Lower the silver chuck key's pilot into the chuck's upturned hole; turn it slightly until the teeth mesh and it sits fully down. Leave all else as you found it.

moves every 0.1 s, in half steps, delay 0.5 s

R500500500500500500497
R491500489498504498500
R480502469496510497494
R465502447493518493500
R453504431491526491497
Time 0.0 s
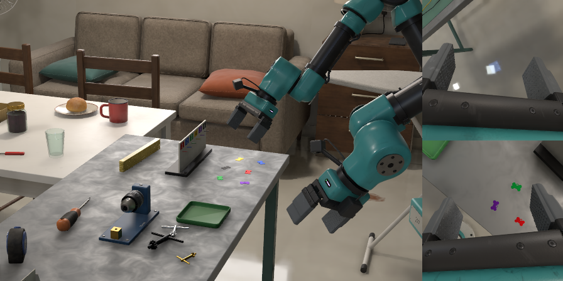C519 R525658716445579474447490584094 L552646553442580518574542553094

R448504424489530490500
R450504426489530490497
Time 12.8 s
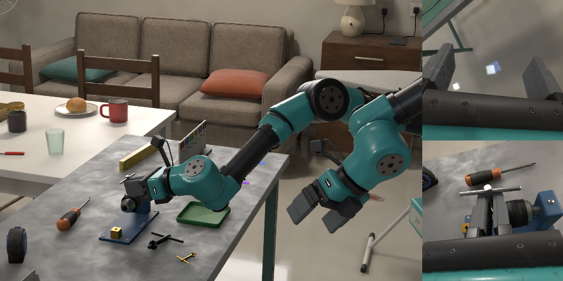C519 R454670643410529532534500594007 L552646553442580518574542553094

R498502500500478500500
R498502500500482500500
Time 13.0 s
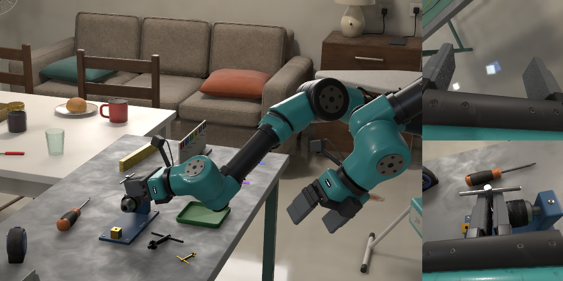C519 R454670643410529532534500594007 L552646553442580518574542553094

R500502500500490500500
R500502500
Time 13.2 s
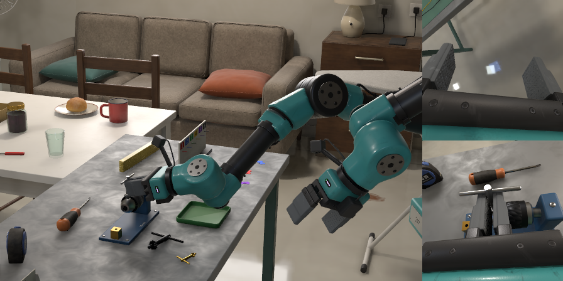C519 R454670643407528524525500597007 L552646553442580518574542553094

R500504500
R500504500
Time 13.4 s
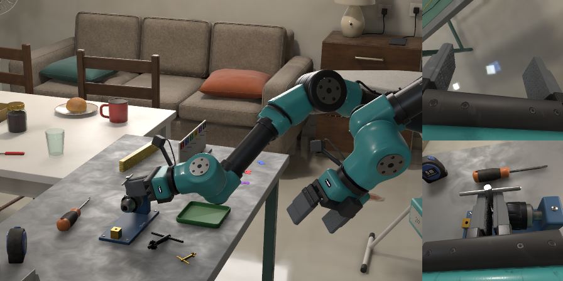C519 R454671643406528516517500599007 L552646553442580518574542553094

hold
hold
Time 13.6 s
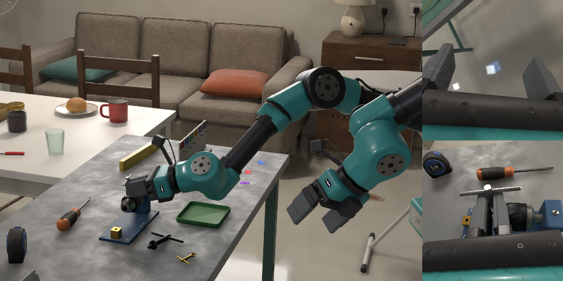C519 R454671643405529510510500599007 L552646553442580518574542553094

R500500500500500500500
hold
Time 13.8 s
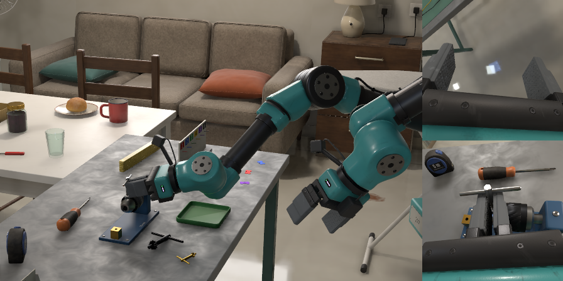C519 R454671643405529508509500600007 L552646553442580518574542553094

hold
hold
R500500500500500500519
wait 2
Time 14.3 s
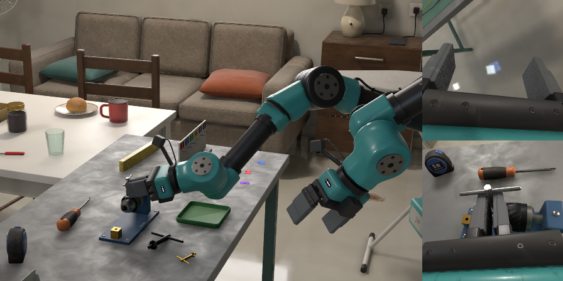C519 R454671643404528508509500600007 L552646553442580518574542553094

hold
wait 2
R504500499
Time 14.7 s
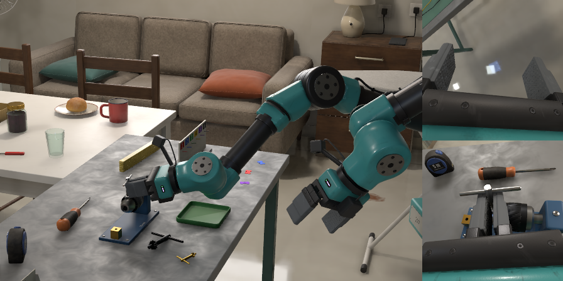C519 R454671643404528508509500600007 L552646553442580518574542553094

R520500499
R539496497500500498500
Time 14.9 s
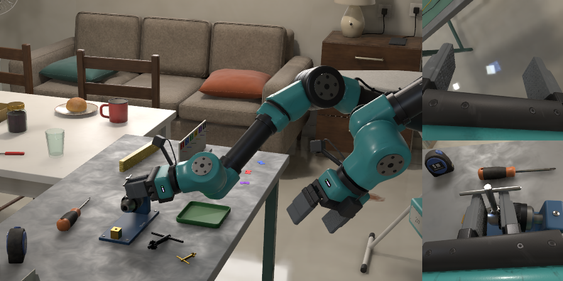C519 R454671643404528508509500600025 L552646553442580518574542553094

R553484495
R561468494
R557454496
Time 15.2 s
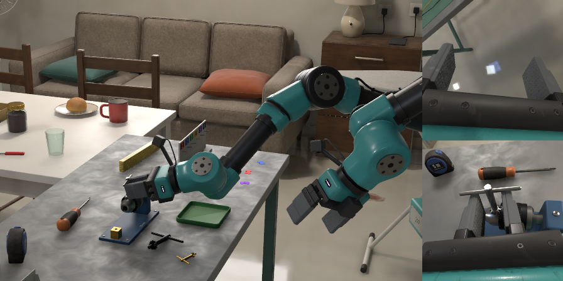C519 R454671643404528508509500600026 L552646553442580518574542553094

R547450496
R535456497
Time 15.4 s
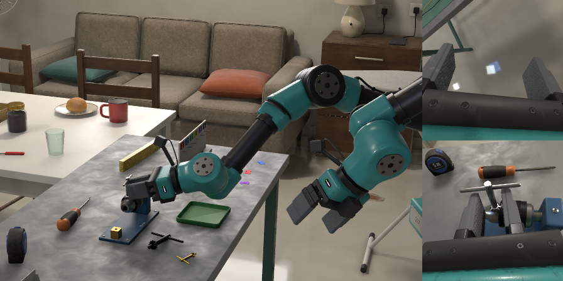C519 R456671643404528508509500600026 L552646553442580518574542553094

R524470499
R510488499
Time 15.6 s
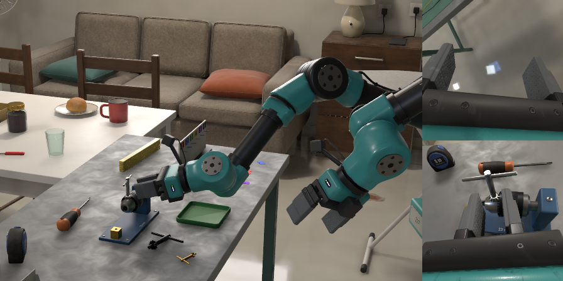C519 R462670642405529508509500600026 L552646553442580518574542553094

hold
hold
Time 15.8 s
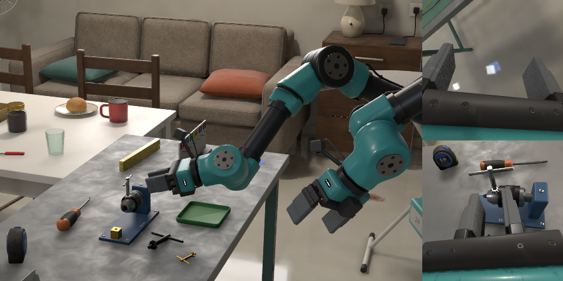C519 R468665642405529508509500600026 L552646553442580518574542553094

hold
hold
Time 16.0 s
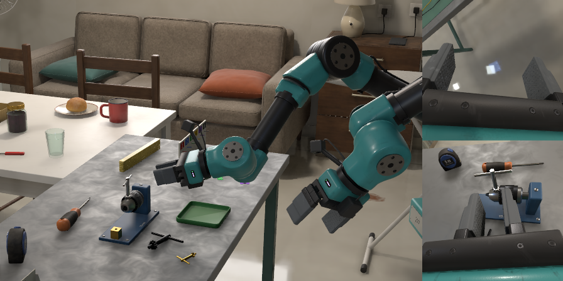C519 R472660641405529508509500600026 L552646553442580518574542553094

hold
hold
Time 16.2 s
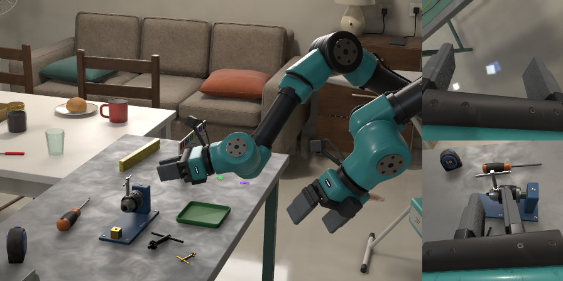C519 R474658641405529508509500600026 L552646553442580518574542553094

hold
hold
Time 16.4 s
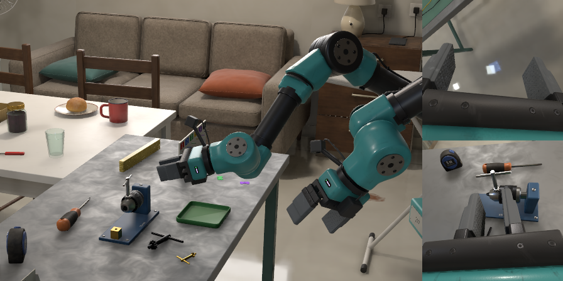C519 R474658641405529508509500600026 L552646553442580518574542553094

hold
hold
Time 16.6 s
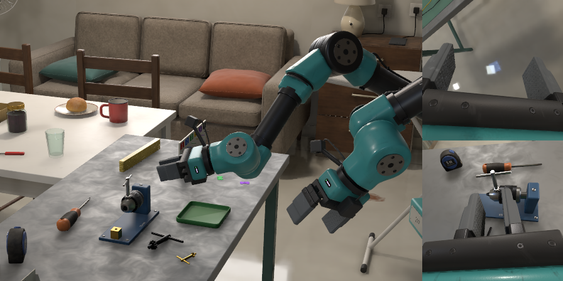C519 R474658641405529508509500600026 L552646553442580518574542553094

hold
hold
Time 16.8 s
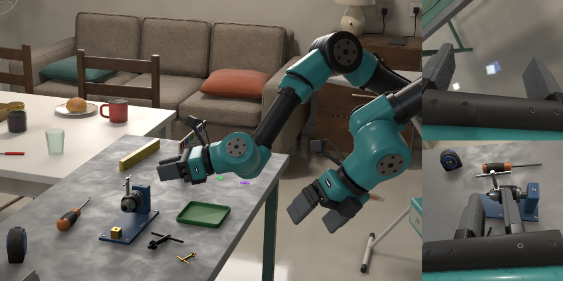C519 R474658641405529508509500600026 L552646553442580518574542553094

hold
hold
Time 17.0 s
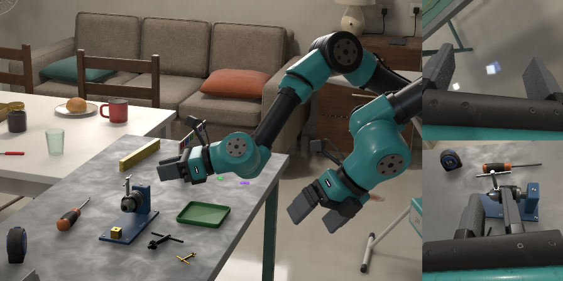C519 R474658641405529508509500600026 L552646553442580518574542553094

done
